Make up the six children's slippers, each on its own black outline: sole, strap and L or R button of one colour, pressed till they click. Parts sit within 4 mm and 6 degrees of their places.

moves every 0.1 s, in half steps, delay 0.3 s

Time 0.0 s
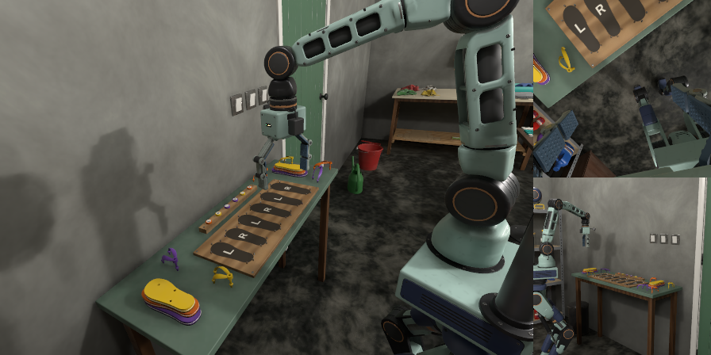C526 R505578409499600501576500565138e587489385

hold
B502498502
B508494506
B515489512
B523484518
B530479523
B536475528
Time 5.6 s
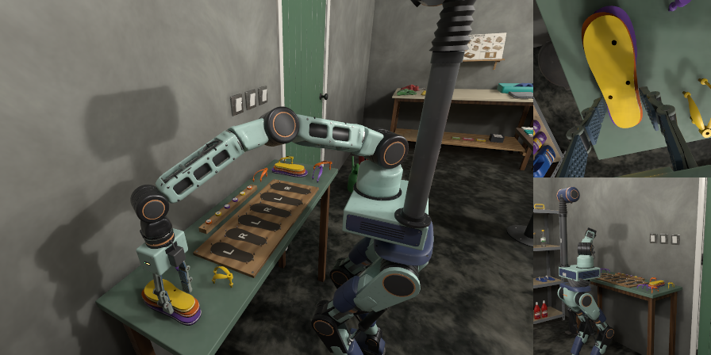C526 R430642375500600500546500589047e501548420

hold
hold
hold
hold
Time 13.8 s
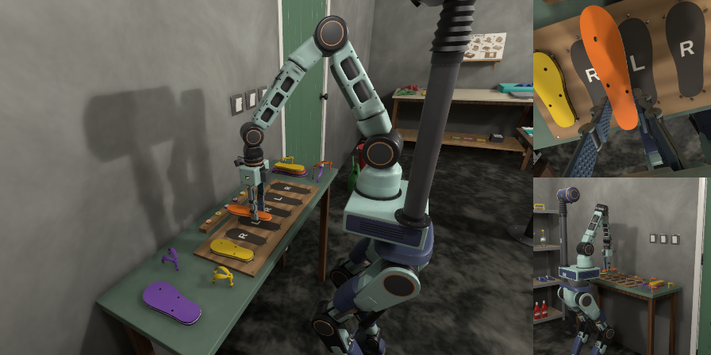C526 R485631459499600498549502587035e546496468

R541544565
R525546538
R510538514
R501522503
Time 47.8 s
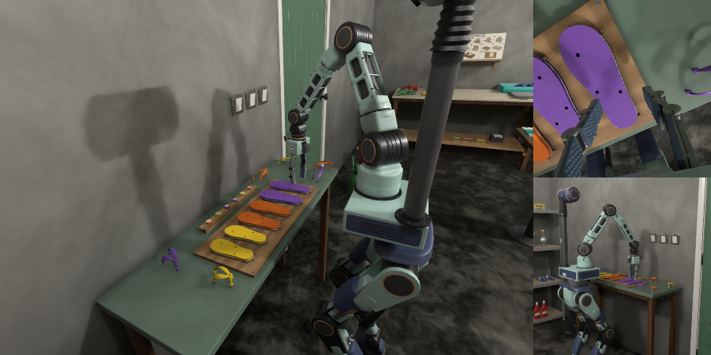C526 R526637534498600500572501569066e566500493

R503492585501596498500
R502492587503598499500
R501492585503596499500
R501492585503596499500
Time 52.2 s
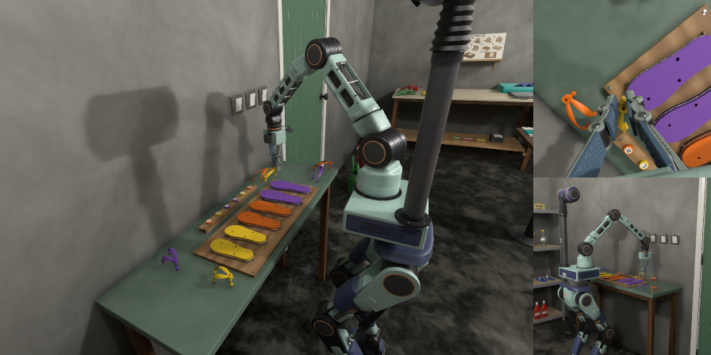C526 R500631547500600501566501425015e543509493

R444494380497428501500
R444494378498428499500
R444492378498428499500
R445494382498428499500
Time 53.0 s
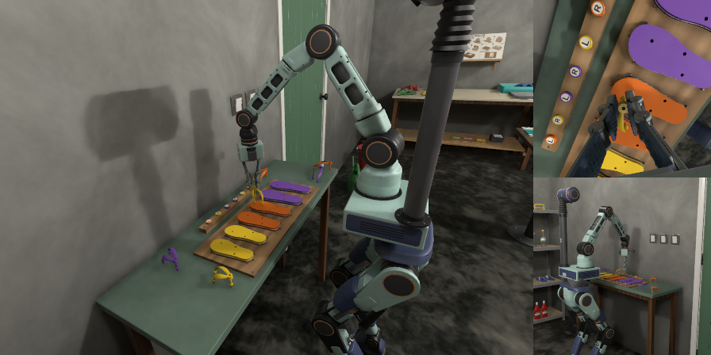C526 R475628493500600501596500528015e540501474

R445500382499430502500
R449510394497436501500
R460524412497448501500
R476534447497468501500
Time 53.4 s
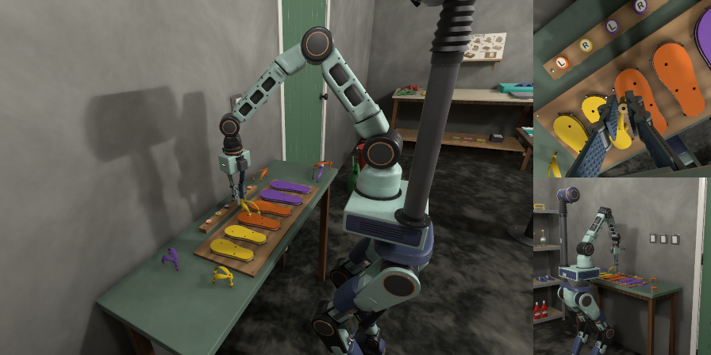C526 R461626463500600501562499578015e532505468

R489536477499486502500
R497522495
hold
hold
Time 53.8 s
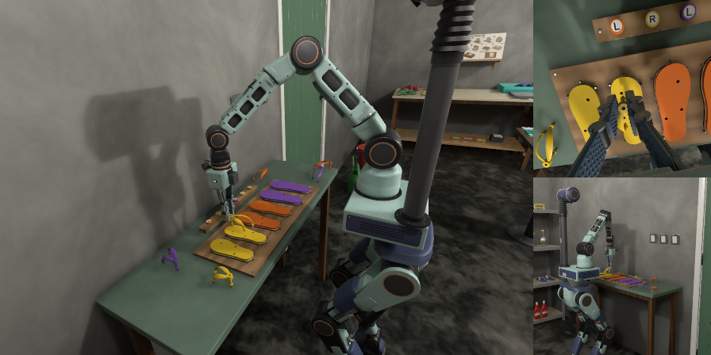C526 R455632450500600500539500592015e525509466

hold
R499510502
R500520500
R500524500
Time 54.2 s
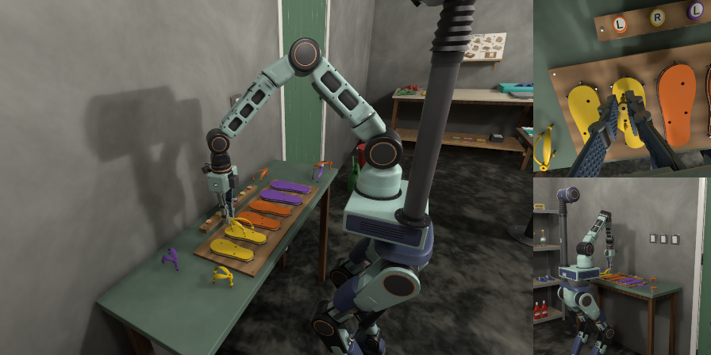C526 R455634450499600500539500592015e523510465

R502522501
R500520500
R500520500
R500528500
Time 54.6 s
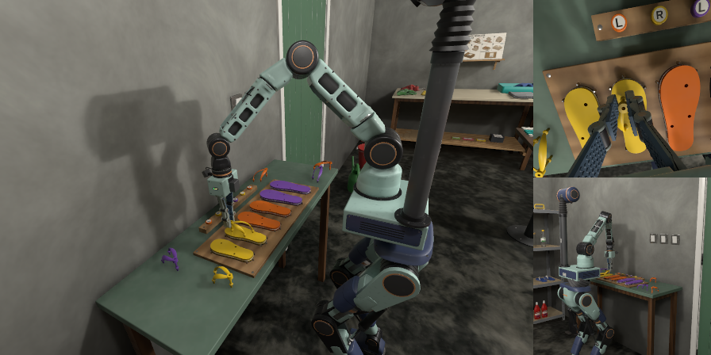C526 R455638450499600500539500592015e522512465

R500536500
R500538500
R500536500500500500500
R500524500
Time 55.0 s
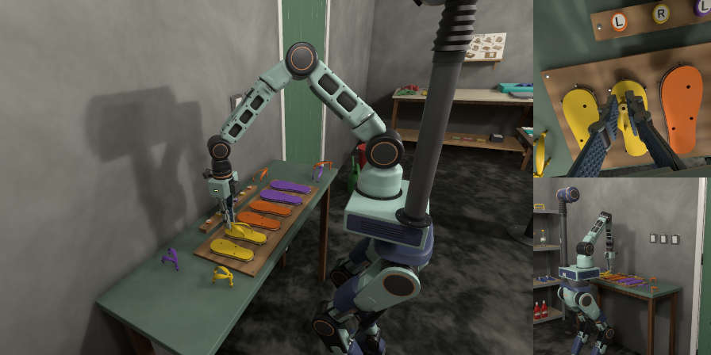C526 R455639450499600500539500592015e520513465

R500510500
R500502500
R500494500
R500492500
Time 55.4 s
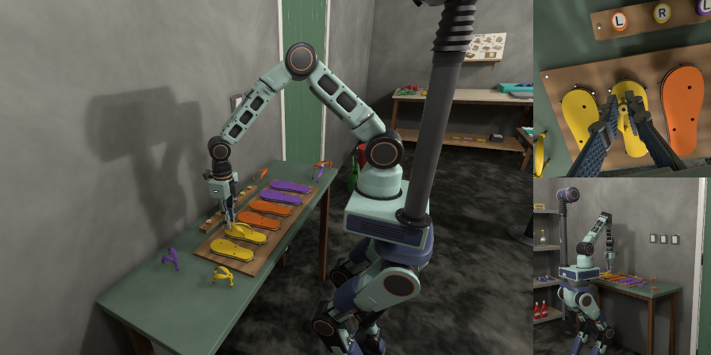C526 R455640450499600500539500592014e520514466

hold
R500498500
hold
hold
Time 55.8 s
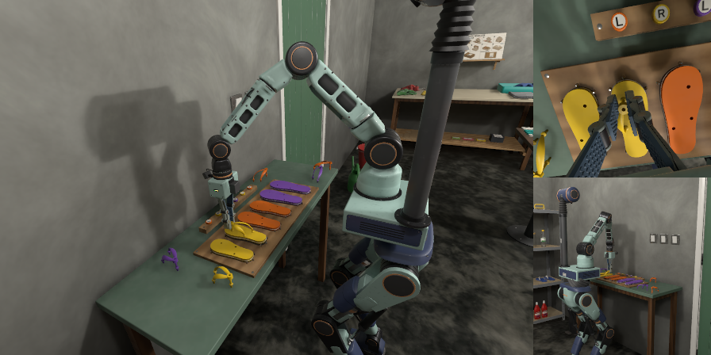C526 R455639450499600500539500592014e521513465

R500504500
R501510498500500500514
hold
hold
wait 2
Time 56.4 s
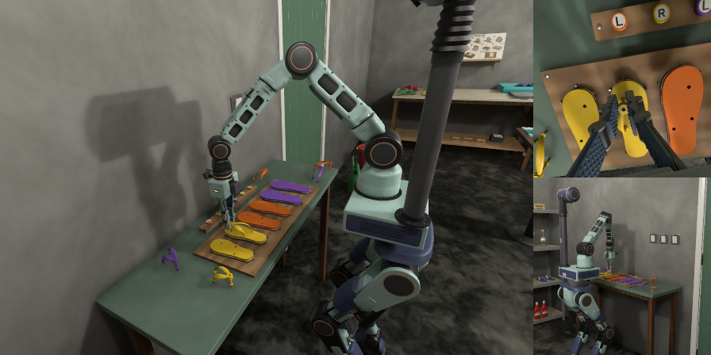C526 R455640450499600500539500592015e521513465

hold
R500484500
R498464499500496500500
R491450490500478500500
R480450478500456500506
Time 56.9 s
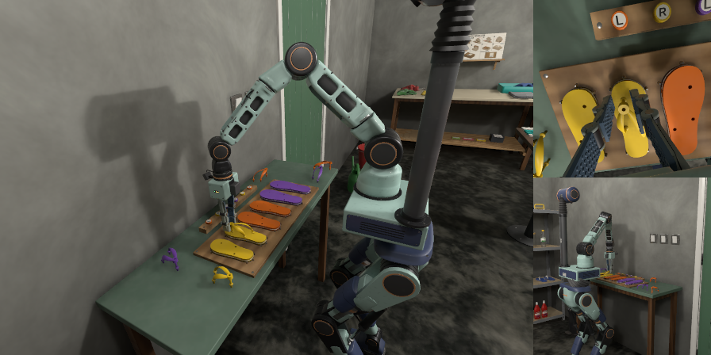C526 R455640450499600500539500592029e521513465

R468466464500432500500
R459484454498412499500e470532513
R455496451499404497500e462542512
R455498451500404500500e460544505
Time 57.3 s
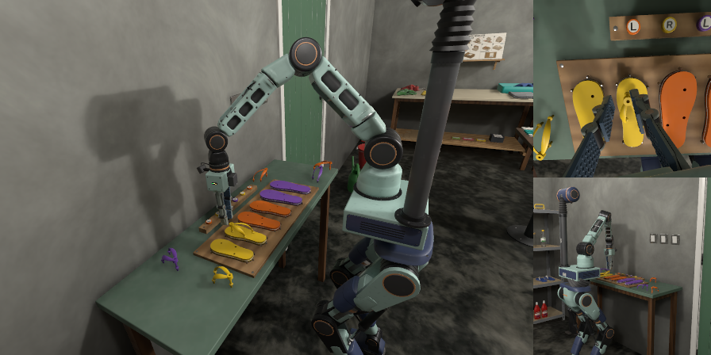C526 R453630448499600500523500597030e524510465

R455500447499404502500
R455500447499402502500
R454502449500400500500
R455502451500404500500
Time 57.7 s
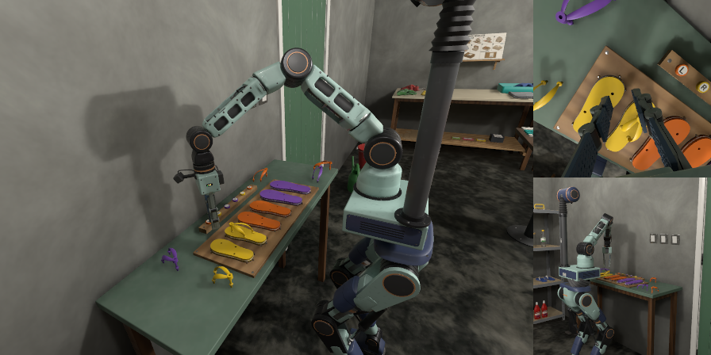C526 R444628437500600500454500589035e516519467

R456500449497404501500
R456500449497404501500
R456502449499402502500
R456506449499402502500
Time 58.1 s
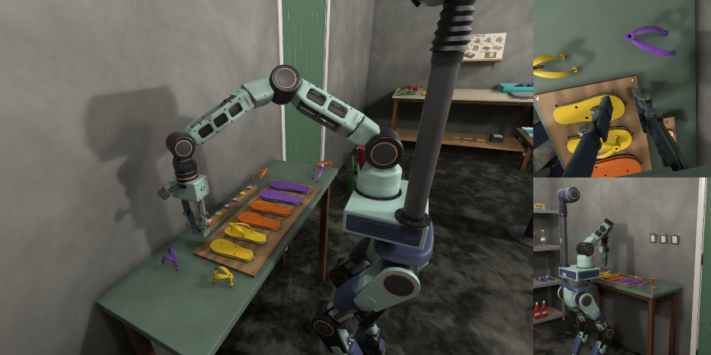C526 R432628424501600500403501525035e505533463

R459516454499410502500
R464530462499424502500
R479538476501452503500
R491536489501480503500
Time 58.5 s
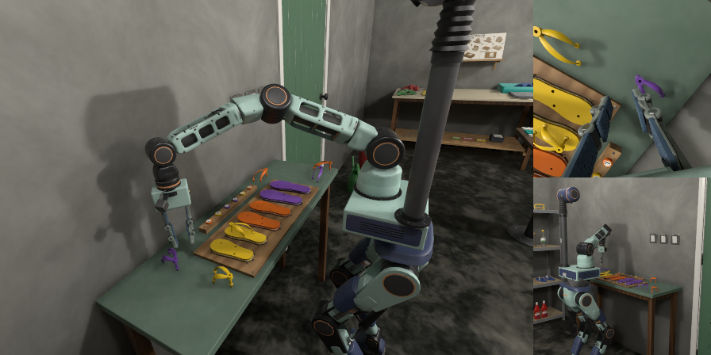C526 R423628413501600499411501454035e498546453

R499520497
R498506499
R499500502
hold
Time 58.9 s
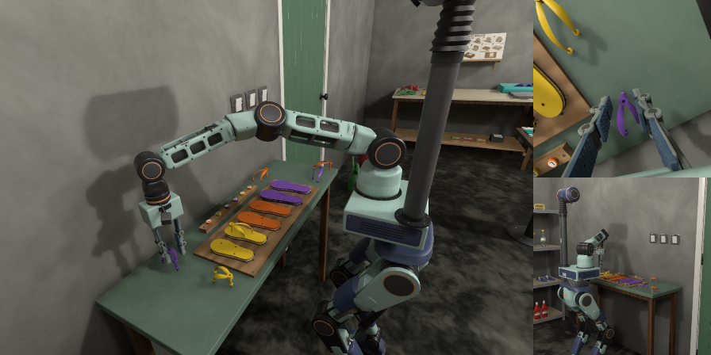C526 R419635409501600500429501430035e496552448

R500502500
R500512500e497512508
R499522502e496516507
R501526503
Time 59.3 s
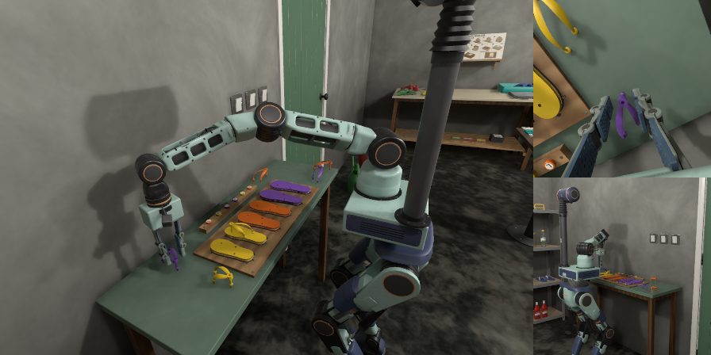C526 R419636409500600500429500430035e495552448

R501522503500500500466
R499516502
hold
hold
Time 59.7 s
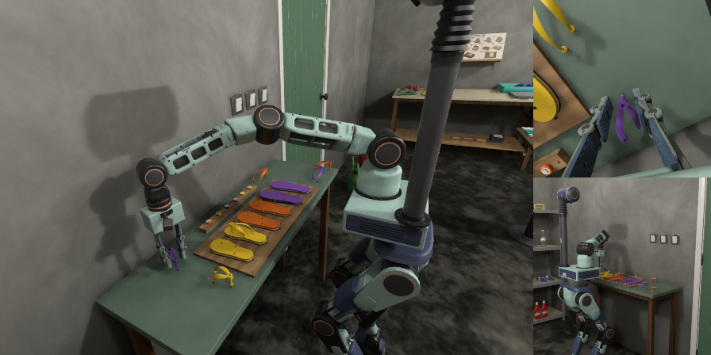C526 R419641409500600500429500430034e495555449

hold
hold
R501484503500502500500
R508468509500508500500
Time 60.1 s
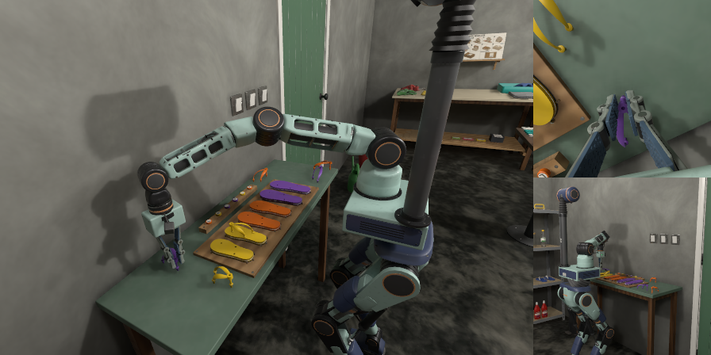C526 R419642410500600500429500430015e495556449

R523460533500526500500
R538462562500546500500
R553470586498564499500
R565482600499576497500
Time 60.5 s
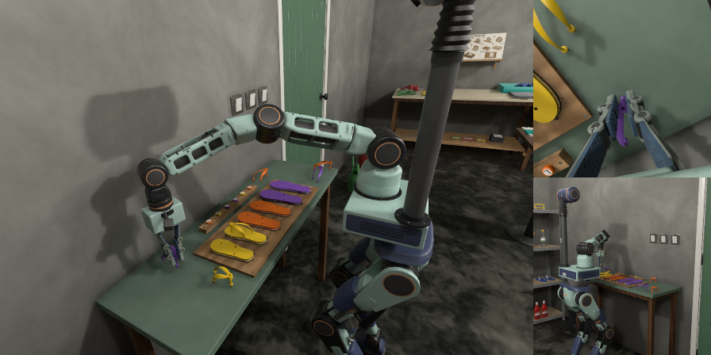C526 R420638411500600500425500434014e497549454

R570490606499580497500e556432578
R569492608501584498500e561436569
R569492608501584496500
R568490605501582496500
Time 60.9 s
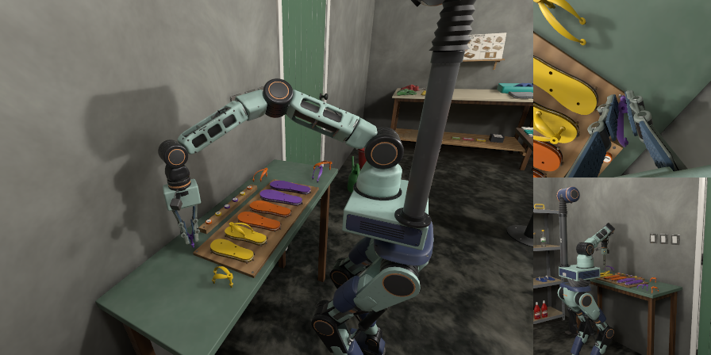C526 R430632428499600500404499471014e504536467

R569492608501584498500
R570492606501582498500
R568492605501582498500
R567490607501582498500
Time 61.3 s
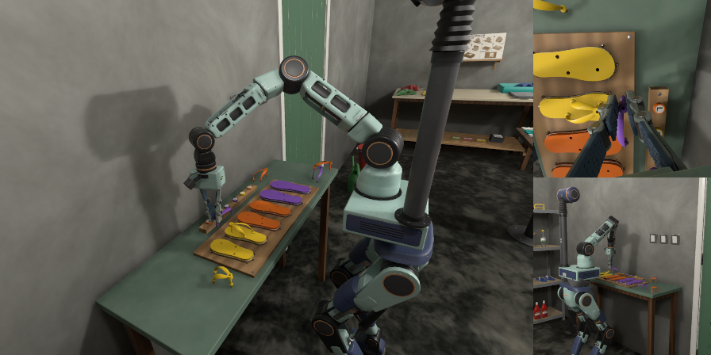C526 R448630454500600500409500541014e523518482

R568490605501582498500
R569492608501584498500e557470513
R568492605501582498500e552476514
R568492605501580498500
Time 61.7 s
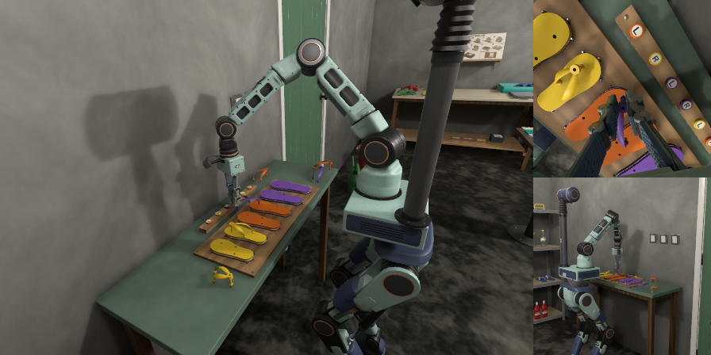C526 R461629475499600500444500583014e534510485

R568494605501582498500
R565498602501580498500
R555510586501566498500
R544524570503552499500
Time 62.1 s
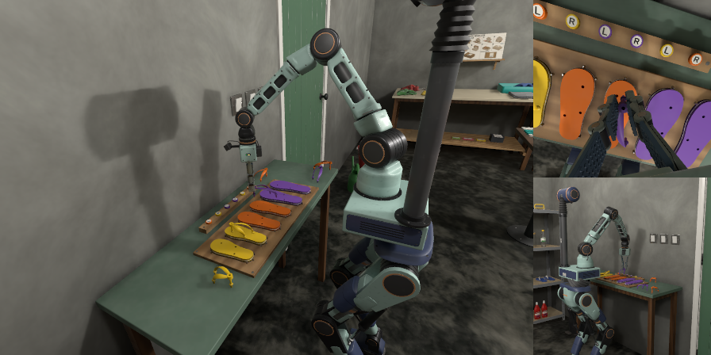C526 R476627498500600499504501600014e546504487

R526534543502532501500
R511534517500514500500
R503520503
hold
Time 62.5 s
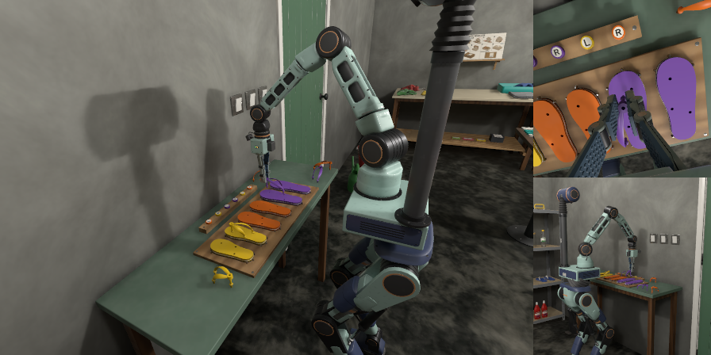C526 R489629518500600499554501584014e550503490

R501500498
hold
hold
hold
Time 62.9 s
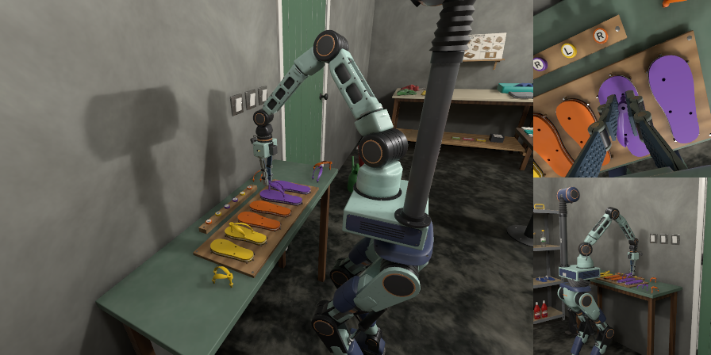C526 R491634520500600499559501581014e549505492

R500506500502500501500
R500512500
R501518498
R500522500
R500526500
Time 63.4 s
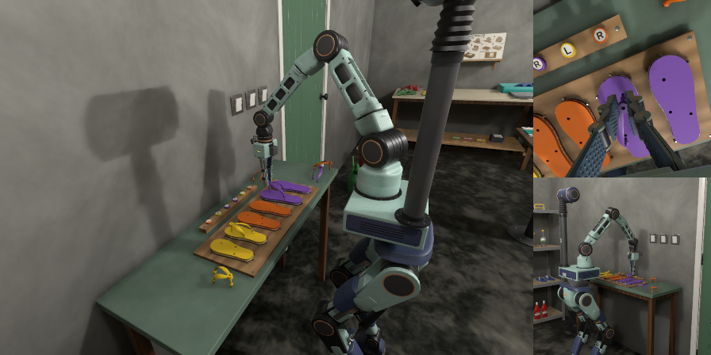C526 R491635520499600500559500581014e549506492

R500526500
R500526500
R500534500
R500536500
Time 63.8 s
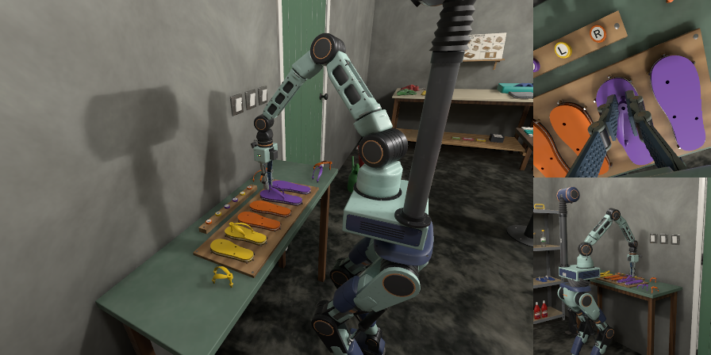C526 R491639520499600500559500581014e547507493

hold
R500522500
R500510500
R500500500
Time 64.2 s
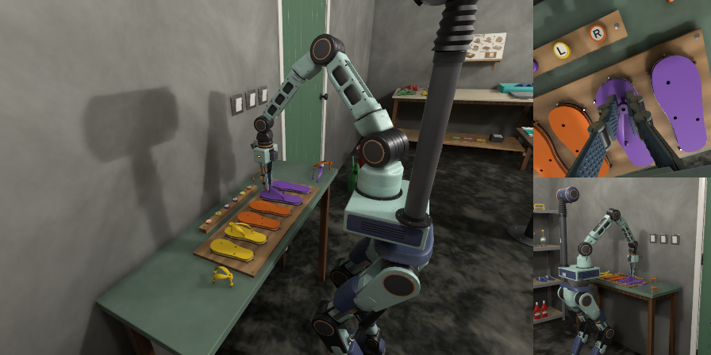C526 R491640520499600500559500581015e546508494

R500492500
R500490500
hold
hold
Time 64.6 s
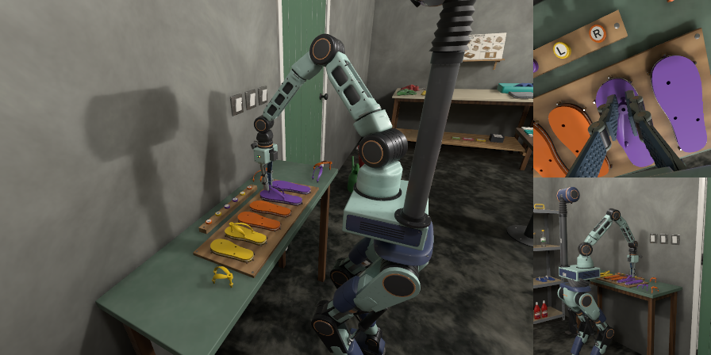C526 R491639520499600500559500581014e547507493

hold
R500506500
R500510500500500500514
R500508500
hold
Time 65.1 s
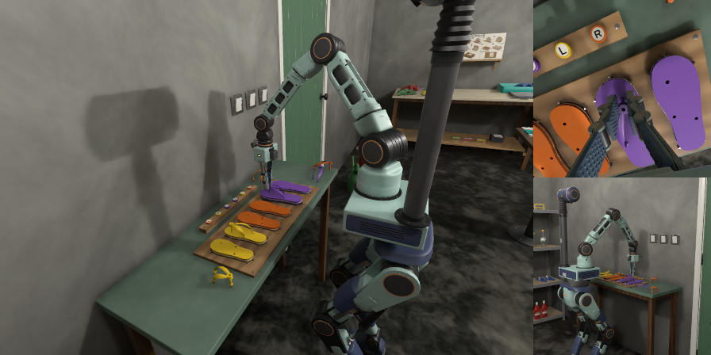C526 R491639520499600500559500581014e547507493

hold
hold
hold
R500484500
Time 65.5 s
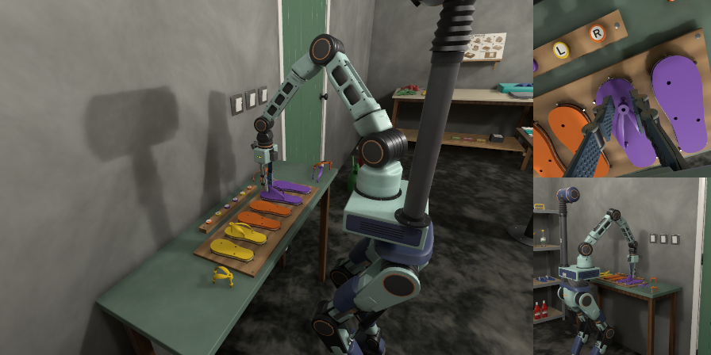C526 R491640520499600500559500581028e546508493

R499468502500502500500
R500450513500512500500e524482491
R499446529500526500506
R500462557500548500500
R498482582500570500500
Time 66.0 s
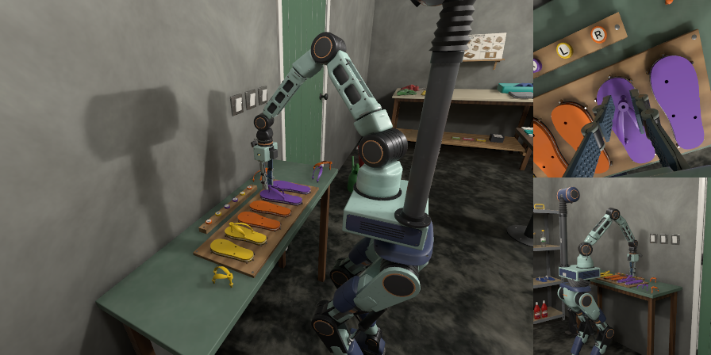C526 R491637520499600500559500581029e548506492

R498496599498584499500
R499500603500588500500
R497502607500590500500
R498502605502590501500
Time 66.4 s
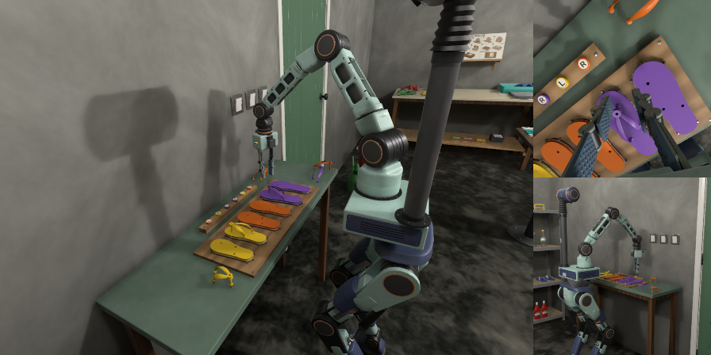C526 R491628532499600500584501555034e550506493

R499502603502590501500
R500502599502586501500
R500518582502570501500e481552536
R498534561502552501500e485550533
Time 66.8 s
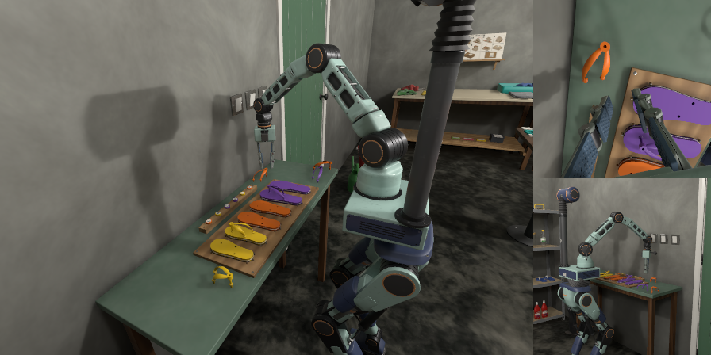C526 R490628558499600500598501480035e542517502

R499538534502530501500e488536521
R500534513
R499520502502502501500
hold
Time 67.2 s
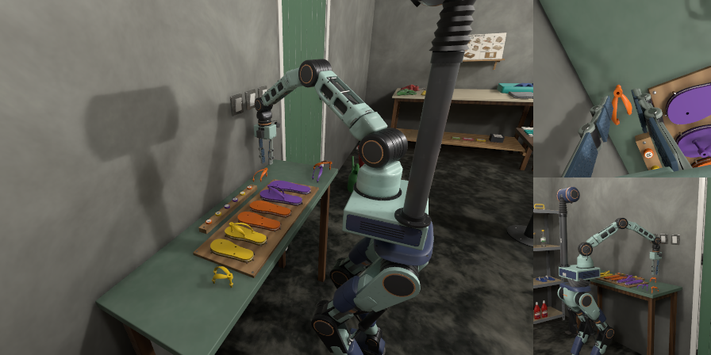C526 R490632573499600500580501439035e539527508

R500500500
hold
R500502500
R500512500
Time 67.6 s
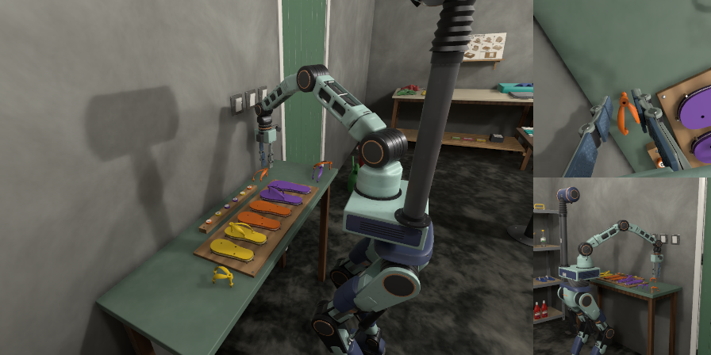C526 R490637575499600501576501435035e538530510

R500522500
R500524500
R501522498500500500466
R501514498
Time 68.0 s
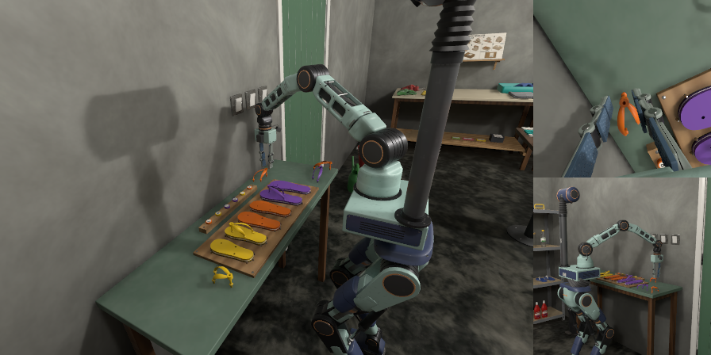C526 R490638575499600501576502435035e537531510

R500508500
hold
hold
hold
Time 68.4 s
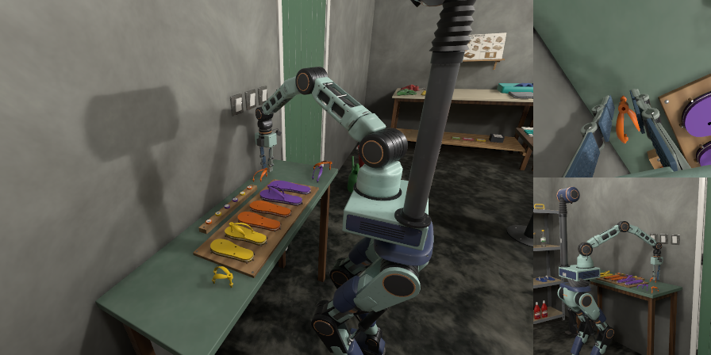C526 R490642575499600501576501435025e537532511

hold
R499484497
R497466490502496501500
R493452466500482500500
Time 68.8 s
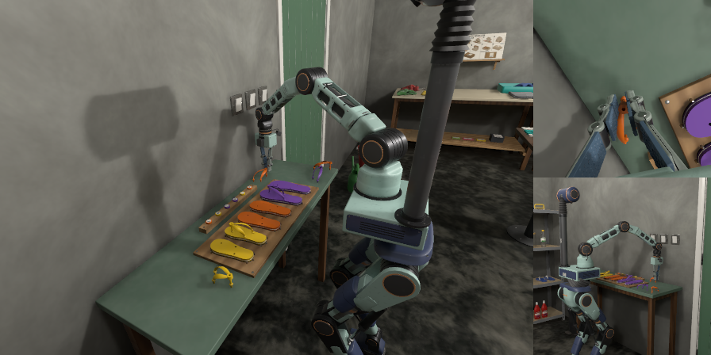C526 R490642575499600501576501435015e537532511

R484446435500468500500
R479458406500456500500
R475474386499446497500
R475488382499444497500
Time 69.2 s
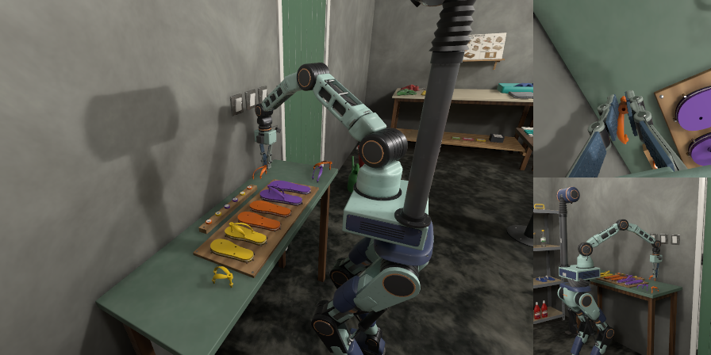C526 R490636571498600501580502440014e538527508

R473492379498442499500
R473492379498442499500e511466461
R473492379498442499500
R473492381498442499500
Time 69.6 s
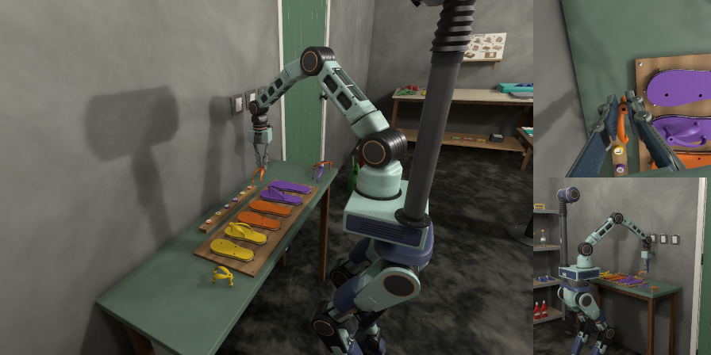C526 R484629548499600501597502474014e540514496

R473492379498442499500
R473492379498442499500
R472494378498442499500
R474496383498444499500
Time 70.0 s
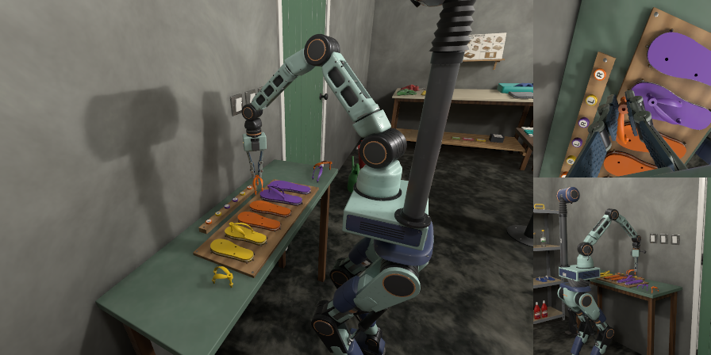C526 R478628521499600501598501519014e541507487

R475500386498446499500
R477510399498452499500
R481524418498460499500
R490534450498476499500
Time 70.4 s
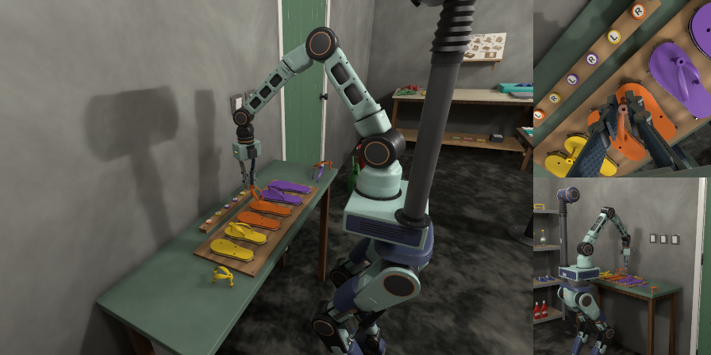C526 R472627495499600500581501559014e540503478

R496534482
R499520496499498502500
R500506500
hold
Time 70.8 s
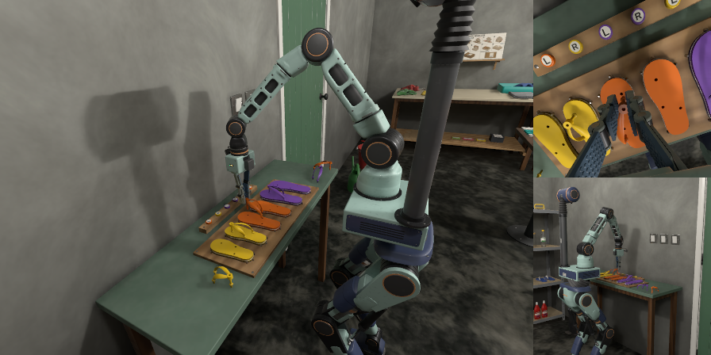C526 R468632476500600500559500581014e534506474

hold
R500506500
R502512501
R502518501e493508508
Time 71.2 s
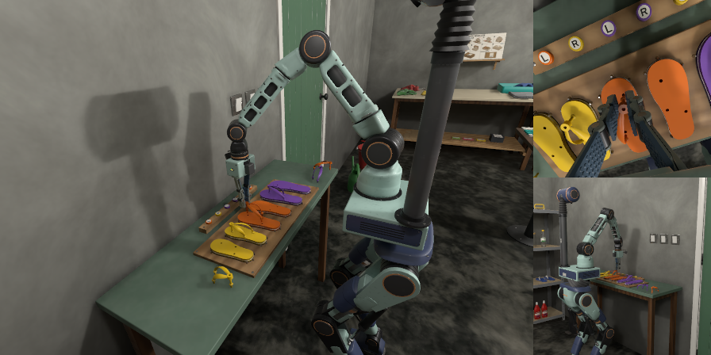C526 R468634476499600499559501581014e534506475

R500522500e490510509
R500526500e487510506
R501528498e486512504
R500524500e489510502
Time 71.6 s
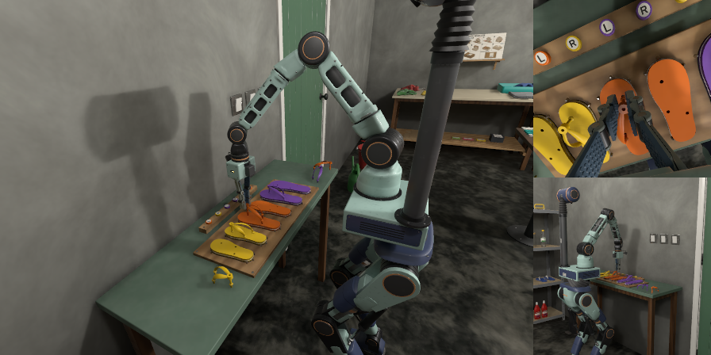C526 R468636476499600499559501581014e533507475

R500532500e485514506
R500534500e488514504
Re489512502
R500522500
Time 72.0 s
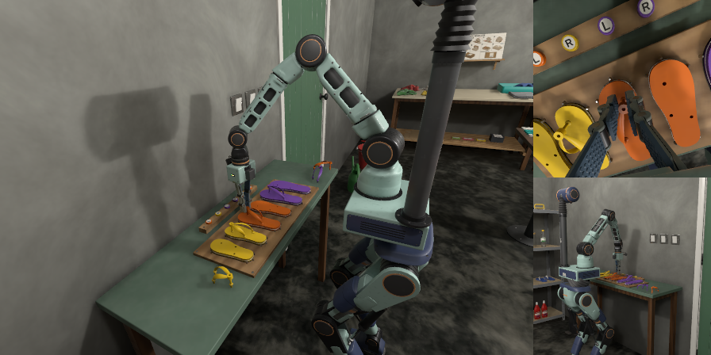C526 R468639476499600500559501581014e531508476

R500510500
R500502500
R500496500
R500494500
